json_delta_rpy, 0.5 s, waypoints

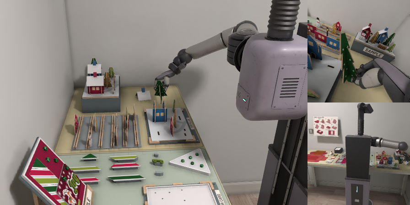R 278 -527 57, 9 39 -92, 96 -29 -3, 0, tips 14 32 105, 21 43 106, 5 44 105, -8 36 47. Base. Camera 450 727 614, -10 -90 -43, -99 10 1

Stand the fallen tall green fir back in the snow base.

{"arm": {"position": {"x": 33.5, "y": 58.5, "z": -6.6}, "rotation": {"roll": 11.8, "pitch": -2.0, "yaw": 9.4}, "thumb": {"thumb_x": 0.9, "thumb_y": 9.0, "thumb_z": -3.0}, "index": {"index_x": -1.8, "index_y": -5.8, "index_z": -2.2}, "middle": {"middle_x": -0.2, "middle_y": -3.6, "middle_z": -1.7}, "ring": {"ring_x": 0.0, "ring_y": -0.4, "ring_z": 0.3}}, "base": {"forward": 0.0, "left": 0.2, "turn_left": 0.0}}
